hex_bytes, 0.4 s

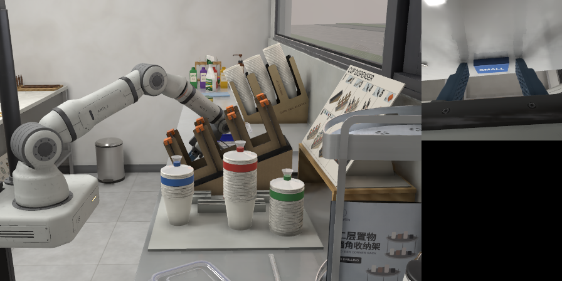R -108 557 1696, -67 74 3, -4 0 -100, 62. Camera 573, 0 26 96, 100 1 0

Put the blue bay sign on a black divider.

8048007FE8117FC817D9C
